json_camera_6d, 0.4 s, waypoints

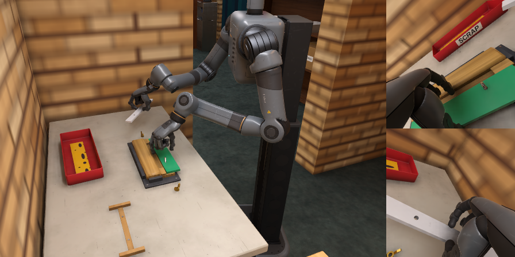R -251 -88 1459, -5 89 46, -90 -23 36, 12, tips 17 27 108, 26 65 109, 6 45 63, -14 43 56. L -123 87 1244, -1 90 44, 87 -21 45, 39, tips 17 -8 124, 27 -83 125, 6 -44 69, -13 -41 61. Base. Camera 696, 0 -89 -46
{"right": {"position": [-0.251, -0.088, 1.459], "rotation": [-0.424, 0.402, -0.812, -0.904, -0.234, 0.357], "gripper": 0.012, "thumb": [0.017, 0.027, 0.108], "index": [0.026, 0.065, 0.109], "middle": [0.006, 0.045, 0.063], "ring": [-0.014, 0.043, 0.056]}, "left": {"position": [-0.123, 0.087, 1.244], "rotation": [-0.500, -0.389, 0.773, 0.866, -0.215, 0.452], "gripper": 0.039, "thumb": [0.017, -0.008, 0.124], "index": [0.027, -0.083, 0.125], "middle": [0.006, -0.044, 0.069], "ring": [-0.013, -0.041, 0.061]}, "base": [0.000, 0.000, 0.000]}

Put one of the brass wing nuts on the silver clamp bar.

{"right": {"position": [-0.244, -0.071, 1.433], "rotation": [-0.424, 0.398, -0.813, -0.904, -0.240, 0.354], "gripper": 0.000, "thumb": [0.021, 0.042, 0.102], "index": [0.025, 0.052, 0.102], "middle": [0.006, 0.045, 0.063], "ring": [-0.013, 0.043, 0.056]}, "left": {"position": [-0.111, 0.072, 1.186], "rotation": [-0.354, -0.425, 0.833, 0.935, -0.156, 0.318], "gripper": 0.039, "thumb": [0.017, -0.008, 0.124], "index": [0.026, -0.083, 0.125], "middle": [0.006, -0.044, 0.074], "ring": [-0.013, -0.041, 0.066]}, "base": [0.000, 0.000, 0.000]}
